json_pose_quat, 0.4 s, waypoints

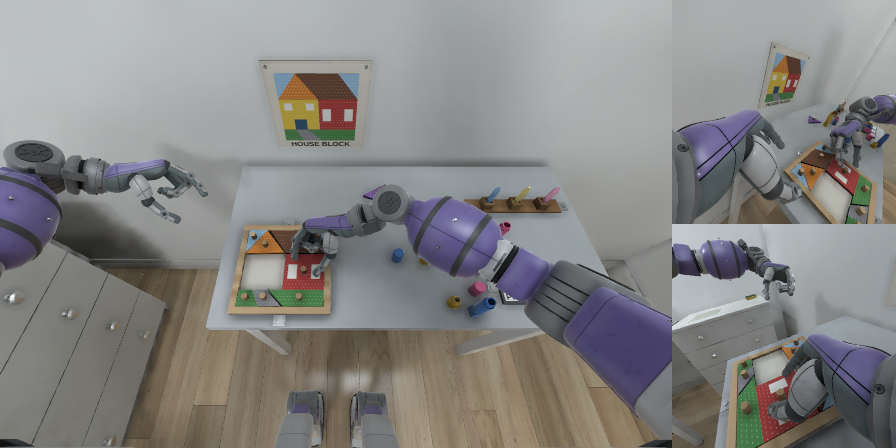R 335 64 48, -57 42 -71, 59 81 0, 27, tips 15 16 124, 15 74 125, 6 43 72, -10 40 65. L 425 298 136, -38 -66 -64, -87 50 0, 38, tips 15 -10 124, 15 -83 125, 6 -44 74, -10 -40 66. Base. Head 0 59. Camera 103 0 591, 52 0 -86, 0 -100 0
{"right": {"position": [0.335, 0.064, 0.048], "rotation": [0.364, -0.288, -0.878, -0.120], "gripper": 0.027, "thumb": [0.015, 0.016, 0.124], "index": [0.015, 0.074, 0.125], "middle": [0.006, 0.043, 0.072], "ring": [-0.010, 0.040, 0.065]}, "left": {"position": [0.425, 0.298, 0.136], "rotation": [0.367, 0.453, -0.785, 0.210], "gripper": 0.038, "thumb": [0.015, -0.010, 0.124], "index": [0.015, -0.083, 0.125], "middle": [0.006, -0.044, 0.074], "ring": [-0.010, -0.040, 0.066]}, "base": [0.000, 0.000, 0.000], "head": [0.001, 1.029]}

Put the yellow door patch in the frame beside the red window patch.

{"right": {"position": [0.336, 0.023, 0.061], "rotation": [0.310, -0.496, -0.786, -0.198], "thumb": [0.015, 0.018, 0.124], "index": [0.015, 0.075, 0.125], "middle": [0.006, 0.044, 0.074], "ring": [-0.010, 0.041, 0.065]}, "left": {"position": [0.424, 0.298, 0.136], "gripper": 0.039}}
